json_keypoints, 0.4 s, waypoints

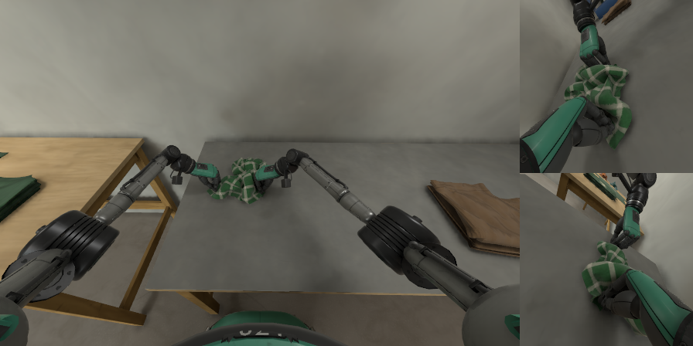R 564 -13 15, 1 4 -100, 27 96 4, 0, tips 15 50 123, 23 52 126, 5 46 125, -13 47 122, -28 49 109. L 576 197 15, 0 -3 -100, -32 95 -3, 0, tips 15 -49 123, 22 -52 126, 6 -48 125, -12 -47 122, -28 -49 110. Base. Head 0 42. Camera 106 0 578, 71 0 -71, 0 -100 0
{"right": {"points": [562.7, -17.7, 135.2, 561.0, -22.2, 14.9, 566.3, -3.0, 15.8], "thumb": [14.8, 50.3, 123.4], "index": [22.6, 52.5, 126.4], "middle": [4.7, 46.0, 125.1], "ring": [-12.5, 47.1, 121.8], "little": [-27.8, 48.8, 108.7]}, "left": {"points": [576.0, 200.7, 135.1, 572.8, 206.2, 14.9, 579.1, 187.2, 15.5], "thumb": [15.0, -49.0, 123.4], "index": [22.1, -52.2, 126.2], "middle": [6.0, -47.6, 124.9], "ring": [-12.4, -47.1, 121.7], "little": [-28.0, -48.8, 109.5]}, "base": [0.0, 0.0, 0.000], "head": [0.001, 0.733]}

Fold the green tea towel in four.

{"right": {"points": [546.8, -20.6, 131.6, 556.2, -27.9, 11.8, 562.7, -9.0, 12.8], "thumb": [20.1, 85.4, 102.5], "index": [18.3, 27.4, 114.0], "middle": [5.1, 36.2, 118.5], "ring": [-12.5, 47.0, 121.8]}, "left": {"points": [559.2, 198.4, 130.6, 567.6, 207.1, 10.8, 574.8, 188.4, 11.6], "thumb": [19.8, -83.3, 102.8], "index": [18.4, -29.9, 114.8], "middle": [4.9, -38.0, 119.3], "ring": [-12.4, -47.0, 121.7], "little": [-27.9, -48.8, 109.5]}, "base": [-0.8, 0.0, 0.000], "head": [-0.001, 0.733]}
